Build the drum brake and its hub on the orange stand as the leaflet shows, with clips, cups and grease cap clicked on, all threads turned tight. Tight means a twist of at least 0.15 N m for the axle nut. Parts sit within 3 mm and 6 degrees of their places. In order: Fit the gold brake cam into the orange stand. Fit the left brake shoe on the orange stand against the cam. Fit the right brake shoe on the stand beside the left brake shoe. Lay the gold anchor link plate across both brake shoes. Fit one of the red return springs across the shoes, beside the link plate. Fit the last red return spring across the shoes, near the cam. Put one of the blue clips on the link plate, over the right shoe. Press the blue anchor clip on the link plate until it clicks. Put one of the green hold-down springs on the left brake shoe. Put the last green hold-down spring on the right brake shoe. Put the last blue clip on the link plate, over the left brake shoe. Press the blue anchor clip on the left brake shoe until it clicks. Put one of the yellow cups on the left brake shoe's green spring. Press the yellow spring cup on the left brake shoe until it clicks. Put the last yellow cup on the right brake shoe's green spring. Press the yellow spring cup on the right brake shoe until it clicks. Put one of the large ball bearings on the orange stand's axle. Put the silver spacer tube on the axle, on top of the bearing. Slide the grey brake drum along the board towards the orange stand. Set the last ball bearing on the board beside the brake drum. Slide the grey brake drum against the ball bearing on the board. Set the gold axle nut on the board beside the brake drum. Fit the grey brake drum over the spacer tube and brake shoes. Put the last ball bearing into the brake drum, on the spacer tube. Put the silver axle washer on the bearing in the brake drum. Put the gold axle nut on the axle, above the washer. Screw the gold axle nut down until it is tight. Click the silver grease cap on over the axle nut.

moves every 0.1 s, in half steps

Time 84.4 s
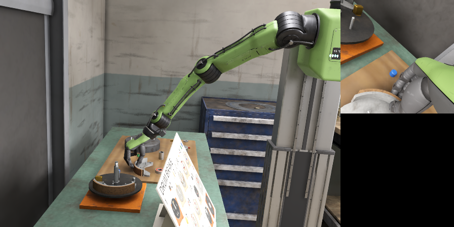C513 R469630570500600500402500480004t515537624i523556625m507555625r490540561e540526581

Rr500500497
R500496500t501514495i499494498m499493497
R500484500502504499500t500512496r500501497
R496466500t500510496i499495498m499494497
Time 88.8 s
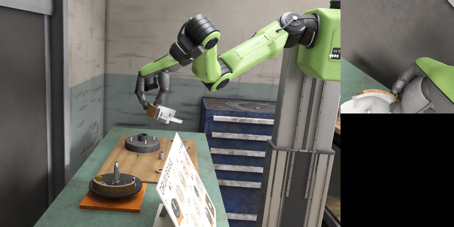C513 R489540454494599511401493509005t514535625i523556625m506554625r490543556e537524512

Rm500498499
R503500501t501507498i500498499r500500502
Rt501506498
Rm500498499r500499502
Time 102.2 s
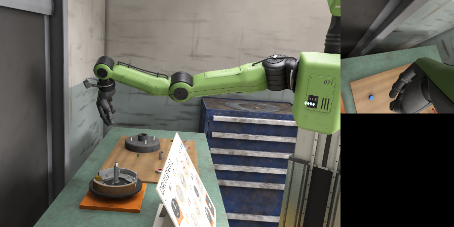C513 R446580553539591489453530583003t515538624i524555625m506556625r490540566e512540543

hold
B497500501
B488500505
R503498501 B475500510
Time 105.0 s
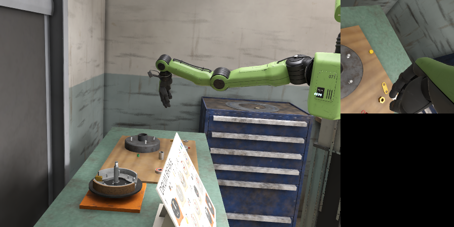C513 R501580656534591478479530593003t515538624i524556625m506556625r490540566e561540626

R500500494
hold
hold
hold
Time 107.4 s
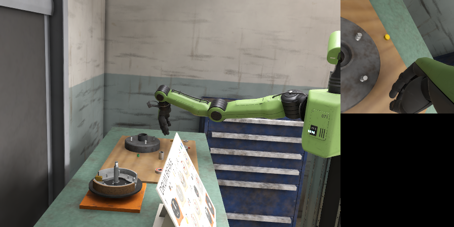C513 R501617656534591478480530593003t515538624i524556625m506556625r490540566e562578627

hold
hold
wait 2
Rt500499500i500502500
Rt500491502i500512503m499495495
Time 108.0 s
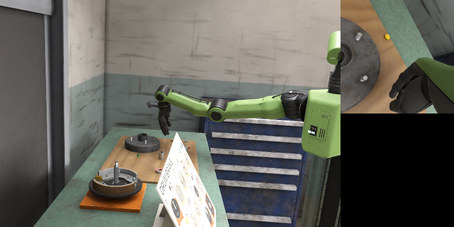C513 R501617656534591478480530593003t515538624i524556625m506556625r490540566e562578627

Rt500474503i498529504m499486480
Rt500460500i495539500m499485462
Rt500461496i492535495m501495459
Rt500474496m501501475
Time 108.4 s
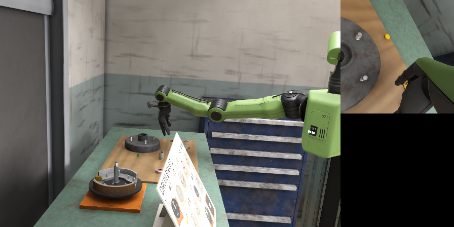C513 R501618656534591478480530593053t515500626i519595627m505540586r490540566e562578627

Ri496511496
Rm500501496
hold
R501490508500496500500t500506501i499494500
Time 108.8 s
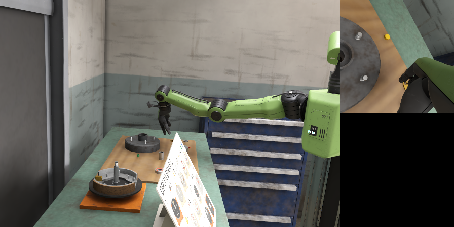C513 R501618656534591478480530593070t515488623i515602625m506543575r490540566e562578627

R506460532503488501500t501515501i500489500
R515440559508488503500t500515499
R527446575513502506500t500512494i500495497
R530476572519518505500t500511488i500492487
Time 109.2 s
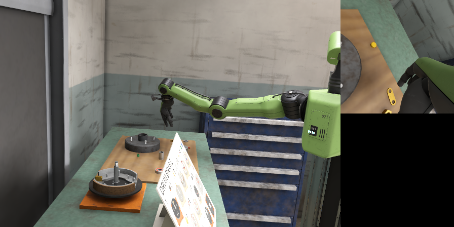C513 R505608667533593484475525594047t515505622i515590625m506543574r490540566e564575634

R525522552522536506500t501511485i501488483
R521558531520548507500t501512489i501490486
R518576519521550509500t501512494i501491494
R520576512521546509500t499501500i499501501
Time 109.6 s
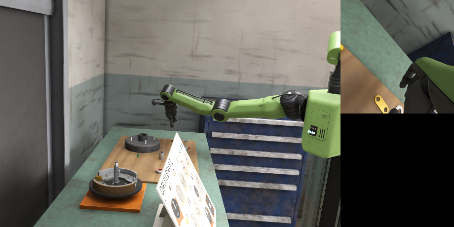C513 R509618676524597490505509599024t516520607i516575608m506543574r490540566e568580637

R519562510518538508500t500507497i501492497m500500498r500501498
R516542507513526506500t501502499i501495499m501500500r500501500
R508520503505512502500t501502499m500500501
R502506499t501500501r500500501
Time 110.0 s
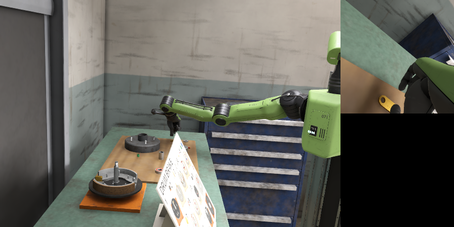C513 R512628678518598495525500597018t517524606i517569608m506543574r490541566e569585637

Rt500504499i501494498m500500499r500500499
Rt500499500i500501500m500501500r500499500
R500498500t500499500i500502501m500501500
Ri499503501m500500501
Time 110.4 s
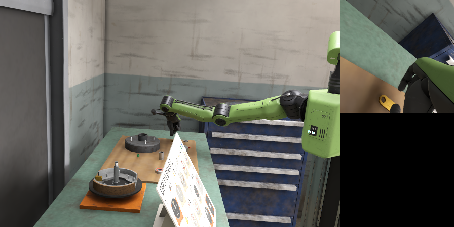C513 R512628678518598495525500597017t517524606i517569608m506544574r490540566e569585636

R501498502
R501498502
R500498500
hold
hold
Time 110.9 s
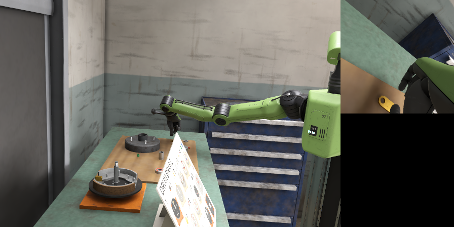C513 R512627678518598495525500597018t517524606i517569608m506544575r490540566e569585637

R500526500
R500550500
R500550500502500499500
R500534500
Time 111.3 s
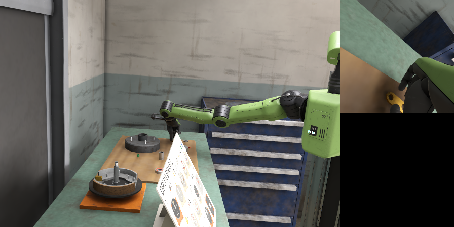C513 R512635678518598495525500597018t517524606i517569608m506544575r490540566e569587635

R500516500501500502500
hold
hold
Rt500504500i500496501
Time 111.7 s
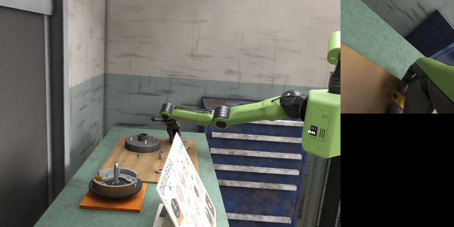C513 R512637678518598496525500597017t517524607i517569607m506544575r490540566e569587635

Rt500509500i501493501
Rt500503499i500498499m500500499r500501499
Rt501504498i501496498m500500497r500500497
Rt501505497i501495497m500500497r500500497
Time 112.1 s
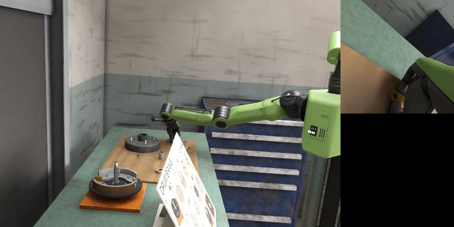C513 R512637678518598496525500597008t518531605i518564606m506544572r490540564e569588635

Rm500500497r500500497
Rt500505499i500495499m500500497r500500497
Ri501495499m500500497r500500497
Rt500505498i501494498m500500497r500500497
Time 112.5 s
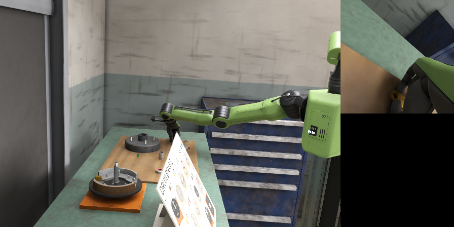C513 R512637678518598496525500597007t518532606i518563607m506544569r490540560e569587635

Rt500506498i501493498m500500497r500501497
Rm500500497r500501497
Rm500500497
hold
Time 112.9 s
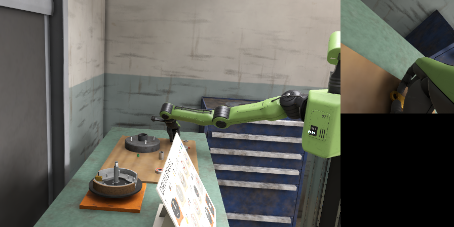C513 R512637678518598496525500597007t518532606i518562608m506544565r490541557e569587635

R500498500t501507497m500501498r500501499
R497482499500498500500
R492458497498494501500
R477430490494478500500
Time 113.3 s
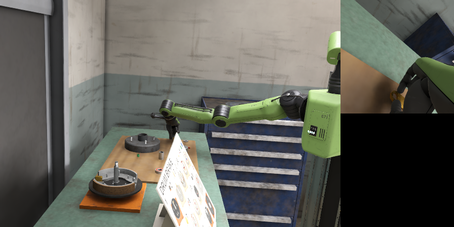C513 R510631678518598495521501598007t518532606i518562608m506545563r490542556e569586635

R462408481490462502500
R458394476493452503500
R459386473495448504500
R463384467497446503500
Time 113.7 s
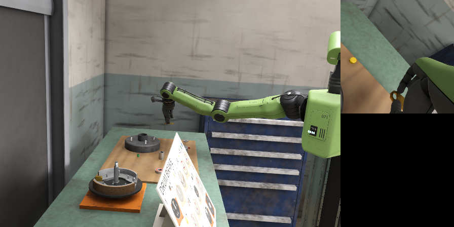C513 R502611673517598496490506599007t518532606i518562608m506545563r490542556e567580637

R468384463501444504500
R474386456507444506500
R478390451511444506500
R484396442514444507500
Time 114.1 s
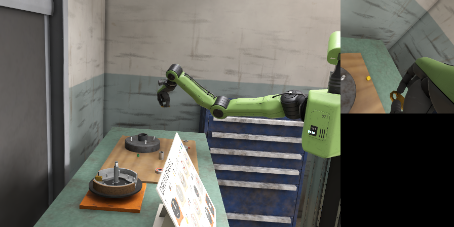C513 R496583663512599510445499583007t518532606i518562608m506545563r490542556e566576636

R488400432516446509500
R492406419519448510500
R495414412520448513500
R500424401521452515500
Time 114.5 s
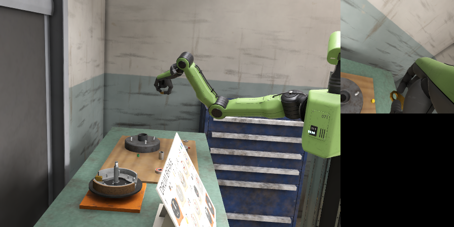C513 R494563646496596527418482554007t518532606i518562608m506545563r490542556e563575632

R505434393521454515500
R511446386518456519500
R517456384516460519500
R522468382512462519500
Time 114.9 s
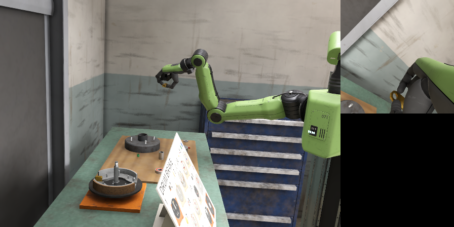C513 R496552621473589535410464522007t518532606i518562608m506545563r490542556e560579624

R528478379508464520500
R532488380504466520500
R537494387501468519500
R534498407498474516500
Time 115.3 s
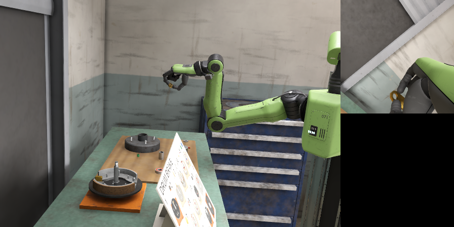C513 R503549597451582529414449498007t518532606i518562608m506545563r490542556e559586612

R528502429495482510500
R514504460495490504500
R505502485
hold
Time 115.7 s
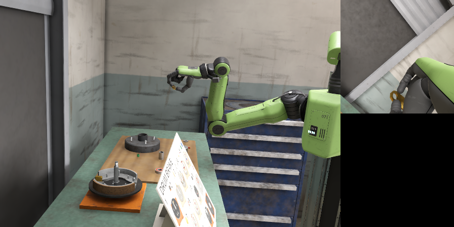C513 R505549590447581524416446494007t518532606i518562608m506545563r490542556e559589607

hold
R499500498500500500500
B501500500
R500500500 B508500501
B522500503
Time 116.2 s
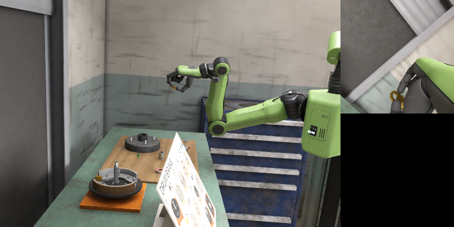C513 R505549589446581524416446494007t518532606i518562608m506545563r490542556e558589606

B536500506
B548500508
B555501510
B557501510
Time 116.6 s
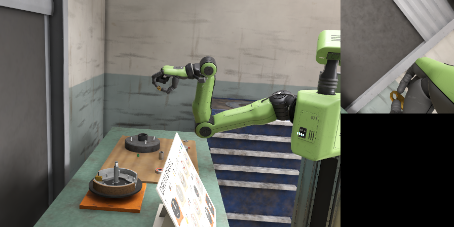C513 R487549575446581523416446492007t518532606i518562608m506545563r490542556e541589594

B554500508
B547500506
B536500507
B521500504
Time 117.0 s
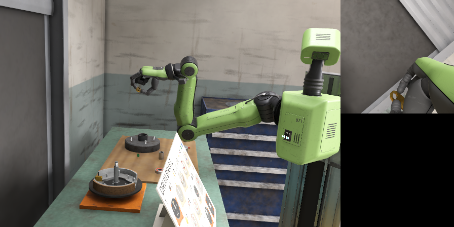C513 R469549559446581522416447490007t518532606i518562608m506545563r490542556e523589580

B507500504
B500500514
B499500530
R498500494 B499500547
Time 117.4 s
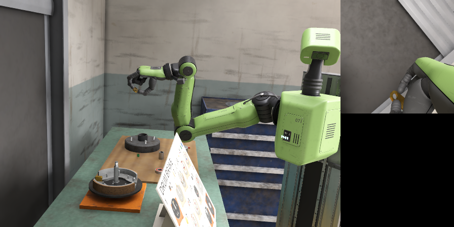C513 R468549552445581519417446486007t518532606i518562608m506545563r490542556e520589574

R496502491 B500500559
R500500496 B500500565
B500500563
B500500556
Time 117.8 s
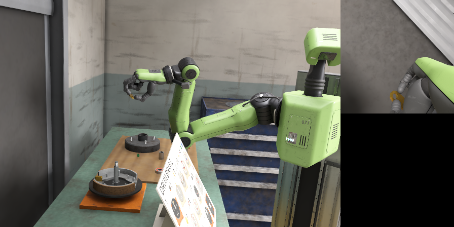C513 R469549519442581508421446471007t518532606i518562608m506545563r490542556e516589551

B500500544
B500500529
R501500502
R500498504
